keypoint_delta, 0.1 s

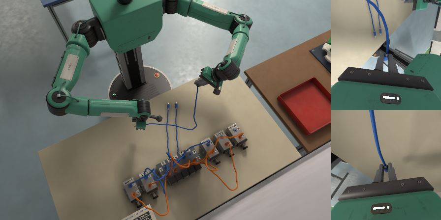R -149 1296 510, -18 98 -1, 2 -1 -100, 13. L 161 1104 663, -56 81 16, -77 -58 27, 13. Base. Camera 1389, 0 91 42, 100 1 0

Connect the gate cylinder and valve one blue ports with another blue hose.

R496470492562503487556503513 L523532506520518441502499446 B500500500
